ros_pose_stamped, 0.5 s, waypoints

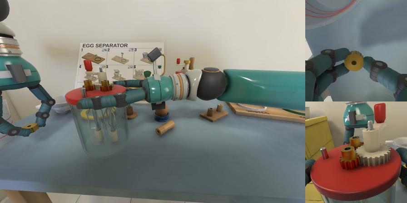R 424 72 125, -1 100 -7, 100 0 -10, 105, tips 0 -63 146, 12 60 147, -12 58 147. L 435 246 54, -2 1 -100, 91 -41 -2, 15, tips 0 16 145, 12 -17 146, -12 -16 146. Base. Head -6 22. Camera 195 -10 199, 92 -10 -38, -11 -99 0
right_pose: {position: {x: 0.4241, y: 0.0720, z: 0.1253}, orientation: {x: -0.540, y: -0.492, z: -0.457, w: 0.508}}
right_gripper: {position: 0.1050}
right_thumb: {thumb_x: 0.0000, thumb_y: -0.0633, thumb_z: 0.1462}
right_index: {index_x: 0.0115, index_y: 0.0600, index_z: 0.1467}
right_middle: {middle_x: -0.0115, middle_y: 0.0575, middle_z: 0.1475}
left_pose: {position: {x: 0.4345, y: 0.2457, z: 0.0542}, orientation: {x: -0.840, y: -0.543, z: 0.009, w: 0.009}}
left_gripper: {position: 0.0153}
left_thumb: {thumb_x: 0.0000, thumb_y: 0.0161, thumb_z: 0.1449}
left_index: {index_x: 0.0115, index_y: -0.0168, index_z: 0.1464}
left_middle: {middle_x: -0.0115, middle_y: -0.0158, middle_z: 0.1460}
base: {forward: 0.0000, left: 0.0000, turn_left: 0.000}
head: {pan: -0.106, tilt: 0.388}

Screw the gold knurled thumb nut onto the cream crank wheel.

right_gripper: {position: 0.0903}
right_thumb: {thumb_x: 0.0000, thumb_y: -0.0488, thumb_z: 0.1480}
right_index: {index_x: 0.0115, index_y: 0.0478, index_z: 0.1479}
right_middle: {middle_x: -0.0115, middle_y: 0.0475, middle_z: 0.1475}
left_pose: {position: {x: 0.4362, y: 0.2386, z: 0.0836}, orientation: {x: -0.842, y: -0.539, z: 0.009, w: 0.009}}
left_gripper: {position: 0.0005}
left_thumb: {thumb_x: 0.0000, thumb_y: 0.0044, thumb_z: 0.1404}
left_index: {index_x: 0.0115, index_y: -0.0070, index_z: 0.1435}
left_middle: {middle_x: -0.0115, middle_y: -0.0072, middle_z: 0.1435}
